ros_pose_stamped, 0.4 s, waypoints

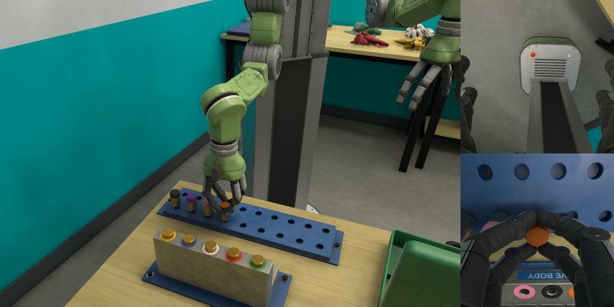R 307 -401 69, 0 0 -100, 70 72 0, 0, tips 18 -7 147, 18 7 147, -18 8 147, -18 -8 147. L 374 103 283, 0 0 -100, 0 -100 0, 126, tips 18 74 147, 18 -74 147, -18 -74 147, -18 74 147. Base. Camera 904 -635 595, -79 33 -51, 39 92 -1
right_pose: {position: {x: 0.3068, y: -0.4013, z: 0.0688}, orientation: {x: 0.375, y: 0.927, z: 0.001, w: 0.001}}
right_gripper: {position: 0.0000}
right_thumb: {thumb_x: 0.0185, thumb_y: -0.0068, thumb_z: 0.1473}
right_index: {index_x: 0.0184, index_y: 0.0069, index_z: 0.1472}
right_middle: {middle_x: -0.0184, middle_y: 0.0077, middle_z: 0.1471}
right_ring: {ring_x: -0.0184, ring_y: -0.0082, ring_z: 0.1470}
left_pose: {position: {x: 0.3744, y: 0.1029, z: 0.2832}, orientation: {x: -1.000, y: 0.000, z: 0.001, w: 0.000}}
left_gripper: {position: 0.1261}
left_thumb: {thumb_x: 0.0184, thumb_y: 0.0740, thumb_z: 0.1466}
left_index: {index_x: 0.0184, index_y: -0.0741, index_z: 0.1465}
left_middle: {middle_x: -0.0184, middle_y: -0.0741, middle_z: 0.1465}
left_ring: {ring_x: -0.0184, ring_y: 0.0741, ring_z: 0.1465}
base: {forward: 0.0000, left: 0.0000, turn_left: 0.000}

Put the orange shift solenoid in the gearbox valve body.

right_pose: {position: {x: 0.3072, y: -0.4016, z: 0.0765}, orientation: {x: 0.374, y: 0.928, z: 0.001, w: 0.002}}
right_thumb: {thumb_x: 0.0186, thumb_y: 0.0175, thumb_z: 0.1336}
right_index: {index_x: 0.0184, index_y: -0.0270, index_z: 0.1257}
right_middle: {middle_x: -0.0184, middle_y: -0.0247, middle_z: 0.1262}
right_ring: {ring_x: -0.0184, ring_y: 0.0243, ring_z: 0.1270}
left_pose: {position: {x: 0.3735, y: 0.1030, z: 0.2835}, orientation: {x: -1.000, y: 0.000, z: 0.000, w: 0.000}}
base: {forward: 0.0004, left: 0.0001, turn_left: 0.000}
